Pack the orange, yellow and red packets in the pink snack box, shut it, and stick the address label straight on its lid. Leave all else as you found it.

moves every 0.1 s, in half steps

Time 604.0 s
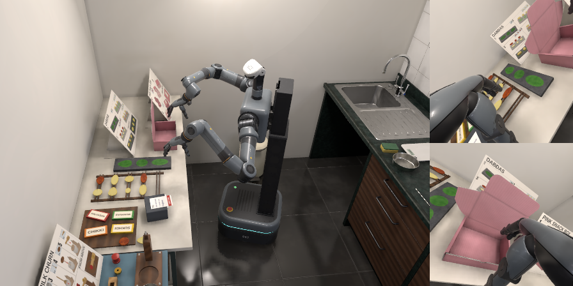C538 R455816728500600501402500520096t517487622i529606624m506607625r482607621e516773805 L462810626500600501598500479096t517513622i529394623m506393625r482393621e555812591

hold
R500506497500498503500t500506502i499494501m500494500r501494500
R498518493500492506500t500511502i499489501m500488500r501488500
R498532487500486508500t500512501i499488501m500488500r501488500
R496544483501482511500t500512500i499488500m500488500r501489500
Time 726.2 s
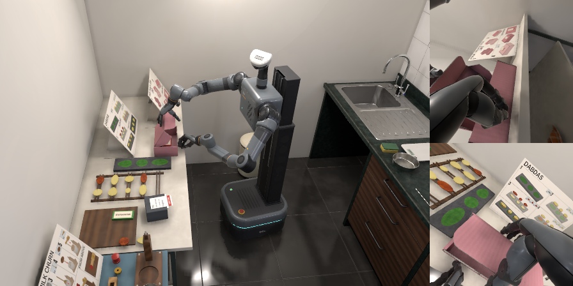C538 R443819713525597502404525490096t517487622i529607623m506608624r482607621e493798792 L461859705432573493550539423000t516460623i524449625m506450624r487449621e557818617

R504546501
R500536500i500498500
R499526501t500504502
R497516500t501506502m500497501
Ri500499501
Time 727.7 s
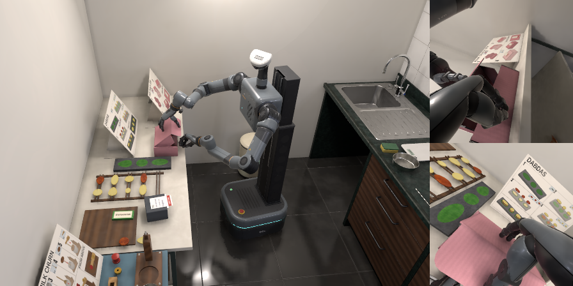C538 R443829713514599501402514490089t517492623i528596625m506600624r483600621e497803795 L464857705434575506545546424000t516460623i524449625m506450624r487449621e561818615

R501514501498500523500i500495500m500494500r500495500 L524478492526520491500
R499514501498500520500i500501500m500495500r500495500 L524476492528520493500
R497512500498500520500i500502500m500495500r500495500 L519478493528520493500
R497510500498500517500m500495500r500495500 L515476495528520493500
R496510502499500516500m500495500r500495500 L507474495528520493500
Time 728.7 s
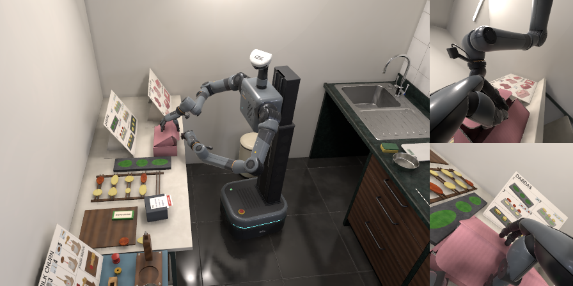C538 R442833713490599499401490490083t517492623i528596625m506586624r484585621e501806801 L469842705457564563528576442000t516460623i524449625m506450624r487449621e568821613

Rt500511502i500495501m500499500 L482474500521514495500
L477480498514510496500
Rm500497500r500499500 L476488500507506498500
R497502500t500506501m500496500r500499500 L474496499
Ri500499500 L476502497
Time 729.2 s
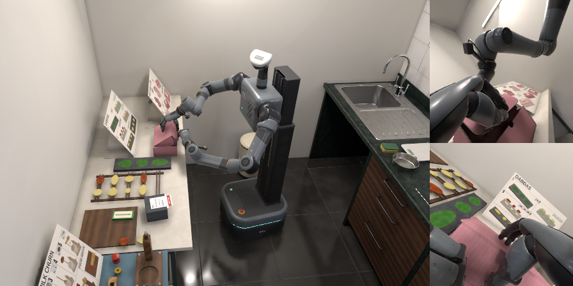C538 R442833713489599499401489490076t517497624i528591626m506587624r484585621e502806802 L463837705464557574525582448000t516460623i524449625m506450624r487449621e561820616

L479502497
Rt500505501m500498500 L483504498
L487506499
L492504500
hold
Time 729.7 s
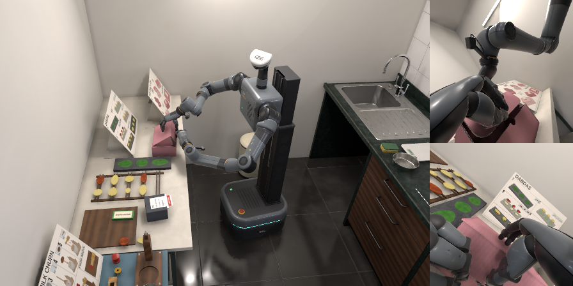C538 R442833713489599499401489490070t517502625i528590625m506587625r484585621e502806802 L460838705464557574525582448000t516460623i524449625m506450624r487450620e558819618

hold
hold
hold
hold
R500500500 L500500500
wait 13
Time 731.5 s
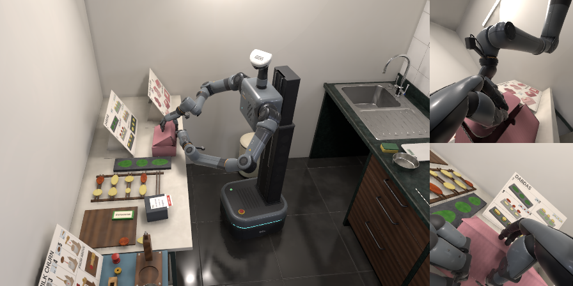C538 R442833713489599499401489490070t517502625i528590625m506587625r484585621e502806802 L460838705464558573525582448000t516460623i524449625m506450624r487450620e559819618

R503502500500504500500r500501500 L486504495500506500500
R506504500500508500500t500498500i500503500m500502500r500505500 L475508491500508500500
R508508500500506500500t500494499i501506499m500508500r499511500 L476508494500506500500
R510508501t500493499i501507499m500510500r499512500 L486506498
R511506499t500494499i501505500m500508500r499509500 L492506500
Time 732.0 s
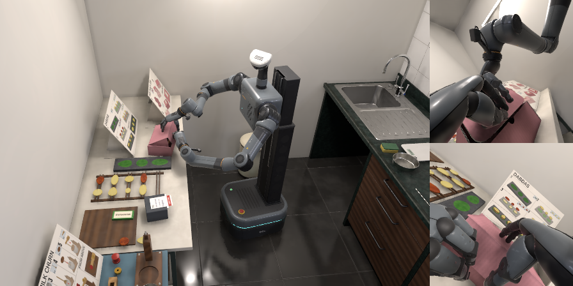C538 R443834713488599499401488494082t517498624i528597625m506596625r483595621e502807801 L456839703467558575523582447000t516460623i524449625m506450624r487450620e554818620

R511506499501500499500i500503500m500506500 L494506500
R510508501 L496508502
R510510501 L497510500
R510510501i500496501m500499500 L500510500
R508510500 L503508500
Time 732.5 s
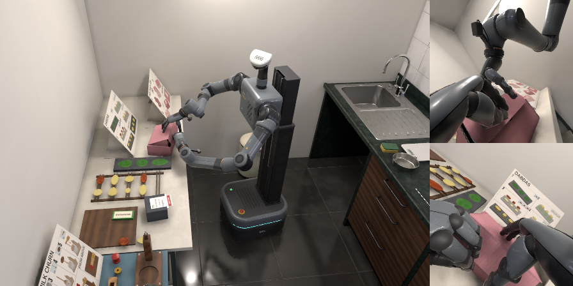C538 R446836714489599499401489494092t517494624i529603624m506602625r483599621e503808801 L455842703467558575523582447000t516460623i524449625m506450624r487451620e553819621

R506510500i499494501m500497500 L504508501
R504510501m500497500 L504506501
Ri499494501m500497500
Rm500497500
hold
Ri500496501
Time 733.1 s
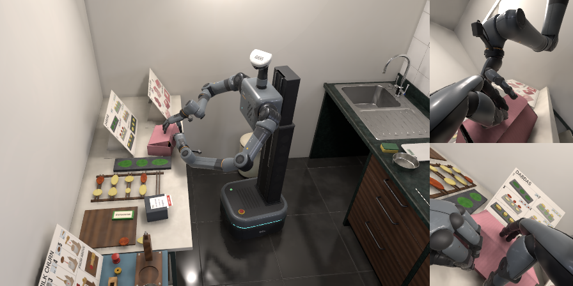C538 R447837714489599499401489494088t517494624i528599624m506599624r483599621e504809802 L456843704467558575523582447000t516460623i524449625m506450624r487451620e554819621

R500500500500500497500 L500500500
R496496504495494490500 L507494501
R492490509491486484500 L513486504
R489484512489482479500m500501500 L516476509
R486478512489482479500 L519468515
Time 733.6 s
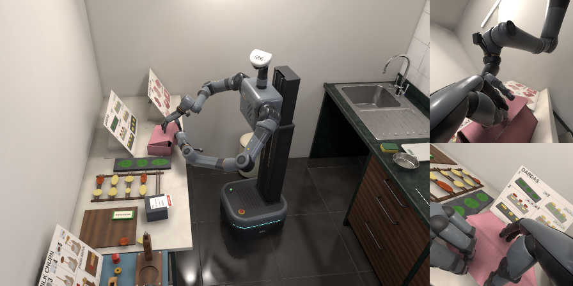C538 R446835715502600493401501484087t517494624i528597625m506598624r483599621e504807805 L459839705467558575523582447000t516460623i524449625m506450624r487449621e556819619

R482474511488482481500 L518462519
R479472511486482480500i500499500 L513460522
R479474511486482480500 L507462525
R479478511488482481500i500500501 L503466524
R484484509489484482500 L500478518
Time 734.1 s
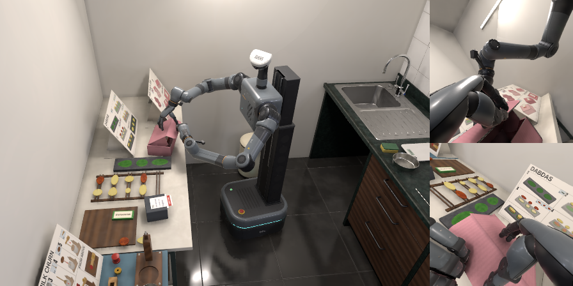C538 R441828718523596484407516466087t517494624i528597626m506599624r483599621e503802807 L461829711467558575523582447000t516460623i524449625m506450624r487449621e556816617

R489488506491488486500i500501500 L498488511
R495494503495494493500e494490500 L497496506
hold
R500500500
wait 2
Ri500500499
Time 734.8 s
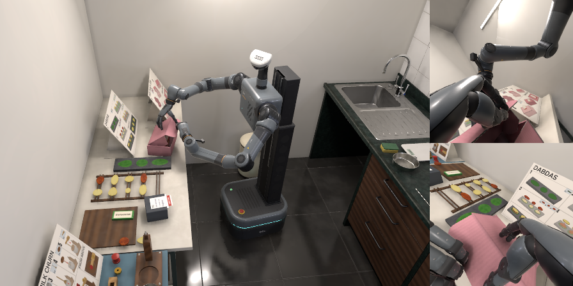C538 R440827718528594482410519462088t517494624i528598625m506599624r483599621e502800808 L461828712467558575523582447000t516460623i524449625m506450624r487449621e555816617

hold
L500502500
hold
hold
Ri500500501
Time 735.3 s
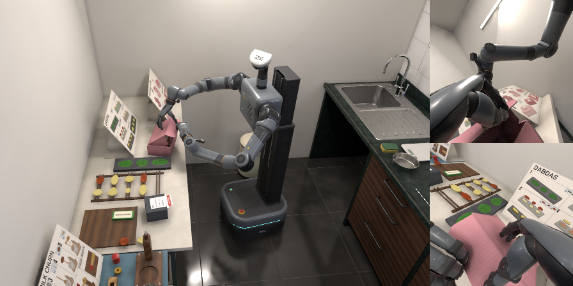C538 R440827718528594482410519462088t517494624i528598624m506599624r483599621e502800807 L461828712467558575523582447000t516460623i524449625m506450624r487449621e555816617

hold
R500500500500498500500 L499508501
L495520503
R501502501 L489528503
R501504501 L486528504
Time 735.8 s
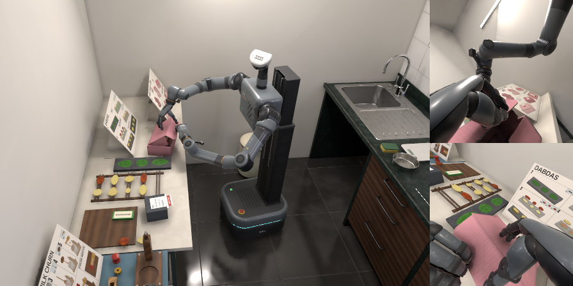C538 R440828718528594482410519461088t517494624i528599625m506599624r483599621e502801808 L459833713467558575523582447000t516460623i524449625m506450624r487449621e554818619

L485524502
R503502500 L482520502
R504504498 L480518501
R503504500 L480516501
R503506500 L483512501
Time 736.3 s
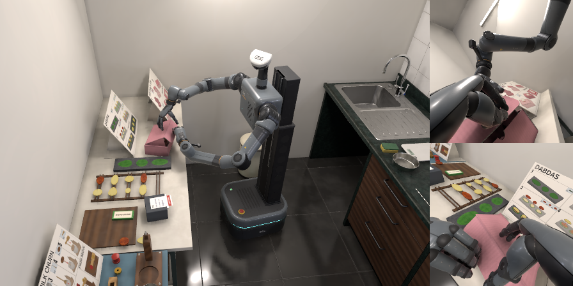C538 R441828718528594482410519461088t517494624i528599625m506600624r483599621e503801808 L455838713467558575523582447000t516460623i524449625m506450624r487450620e551819623

R503506500 L485510502
R504506498m500499501 L486508501
R504506498m500498501 L489508501
R506506500 L493508502
R506506500m500498500 L494508500
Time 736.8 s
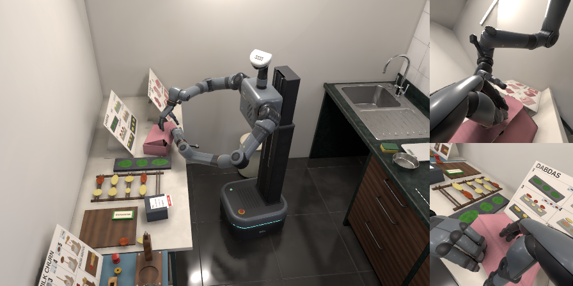C538 R442830718528594482410519461088t517494624i528599625m506600625r483599621e503802808 L452840713467558575523582447000t516460623i524449625m506450624r487450620e549819626

R504508501m500498500 L494506500
R503508500 L496508502
R504508498 L500508500
R506510500 L503508500
R506510500 L506508500
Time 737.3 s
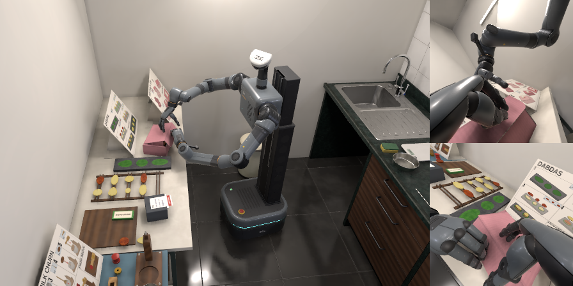C538 R443832718528594482410519461088t517494624i528599625m506599625r483599621e504803809 L452842713467558575523582447000t516460623i524449625m506450624r487450620e548820627

R506510500 L507508501
R506510500 L508506500
R506510500501500499500m500499500 L508506500
R503508500 L508504500
hold
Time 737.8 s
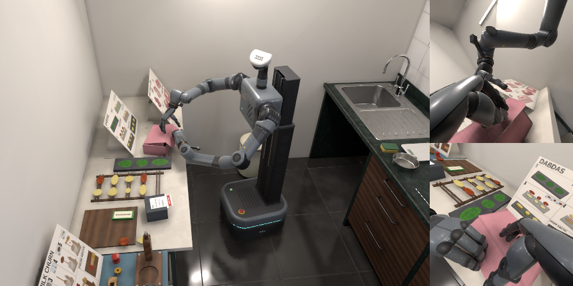C538 R444834718528594483410519461088t517494624i528599625m506599625r483599621e505803809 L454844713467558575523582447000t516460623i524449625m506450624r487449621e550821626

hold
Rm500499500
hold
R500498500t500494499i501506499m500506500r499507500 L497498500
R497490500500504494500t500493498i501508498m500509500 L496492502
R494480500498508487500m500510500r499506500 L493484502
R490470499496512483500 L492474500
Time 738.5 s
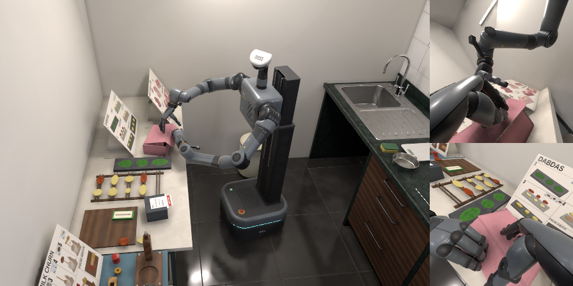C538 R444832718532593481410523463096t517488622i529605624m506607625r482606621e504803808 L453842713467558575523582447000t516460623i524449625m506450624r487449621e550820626

R483466498496514480500m500501500 L489468501
R477470498496516478500i500502499m500498500 L489468503
R469474499497518476500 L489470503
R457476499497520473500 L489472503
R443484500496520472500 L490480502
